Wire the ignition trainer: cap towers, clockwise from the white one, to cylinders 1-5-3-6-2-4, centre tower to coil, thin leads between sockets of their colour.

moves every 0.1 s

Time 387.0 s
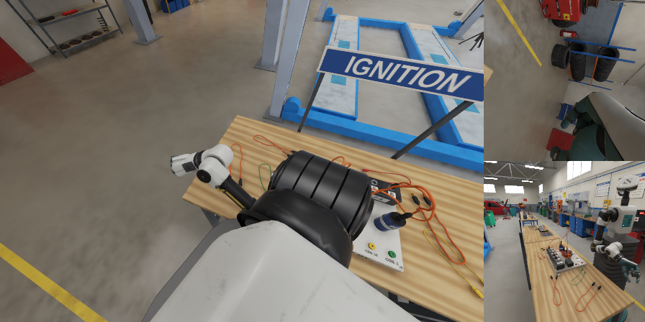C555 R439635341451555567420503439017t515524624i515569625m506543574r490540566l479539559e534632273 E448555

hold
hold
hold
hold
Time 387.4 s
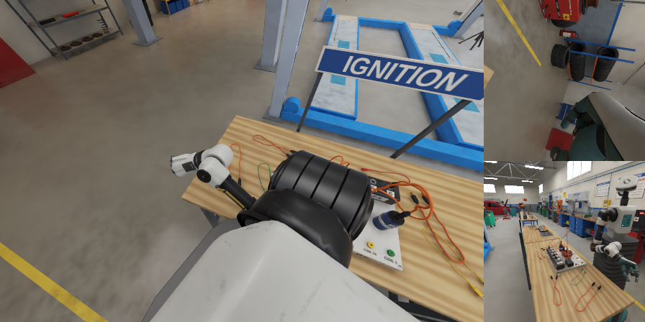C555 R438634342451555567420503439017t515524624i515569625m506543574r490540566l479539559e533632275 E448555

R508501504498503497500
R519503507496506494500
R531505511494509491500
R538506513493511488500
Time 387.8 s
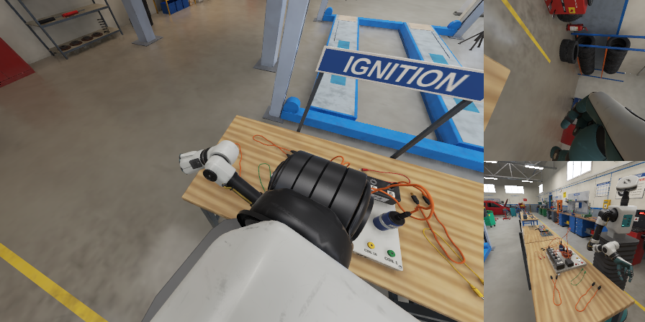C555 R449637346463564568415507447017t515524624i515569625m506543574r490540566l479539559e540631279 E448555

R543507516493515486500
R545508518493518485500
R546509518493521485500
R547510518494523486500
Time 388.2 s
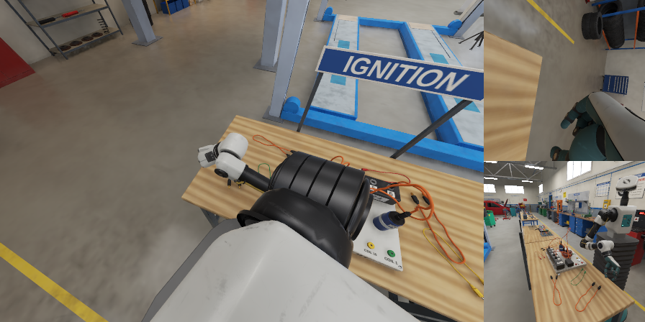C555 R470641353497575566407522470017t515524624i515569625m506543574r490540566l479539559e554625291 E448555

R548510519495525487500
R548510519496527488500
R548511520497530489500
R547511520498531490500
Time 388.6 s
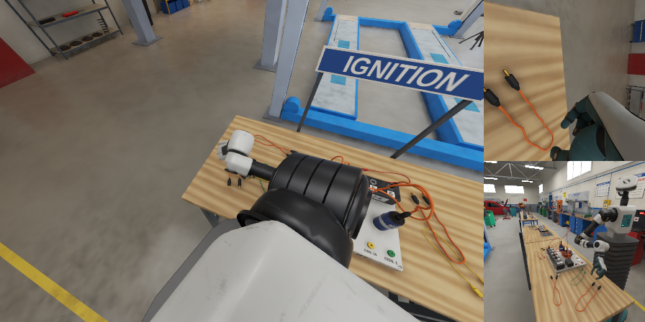C555 R492647362535576554407537507017t515524624i515569625m506543574r490540566l479539559e565616300 E448555

R546511519500531492500
R546510519502532493500
R544510519504533494500
R542510519506533494500
